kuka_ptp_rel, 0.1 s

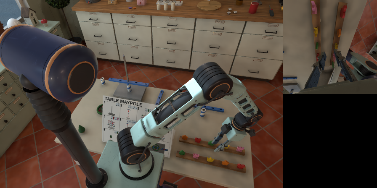R joints 57 44 2 100 4 55 11, 284 -340 118, -10 30 -95, -94 -34 0, 34. Torso joints 372. Base. Camera -292 -184 1065, 64 26 -72, 29 -95 -8

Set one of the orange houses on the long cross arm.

PTP_REL {A1 1.91, A2 1.95, A3 -0.67, A4 -2.59, A5 1.45, A6 1.63, A7 0.62}
